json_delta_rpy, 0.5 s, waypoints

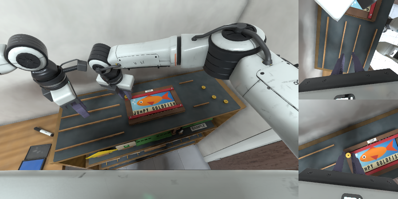R 475 113 52, 24 -6 -97, -24 -97 0, 28. L 372 267 87, 0 0 -100, -80 -61 0, 30. Base. Head 0 54. Camera 143 0 487, 58 0 -81, 0 -100 0

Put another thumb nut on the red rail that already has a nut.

{"right": {"position": {"x": 10.4, "y": -49.5, "z": 22.1}, "rotation": {"roll": 0.1, "pitch": 0.0, "yaw": -0.5}, "grip": 0.24}, "left": {"position": {"x": 22.4, "y": -34.2, "z": -3.8}, "rotation": {"roll": 0.0, "pitch": 0.0, "yaw": 31.4}}, "head": {"pan": -0.2, "tilt": -0.1}}
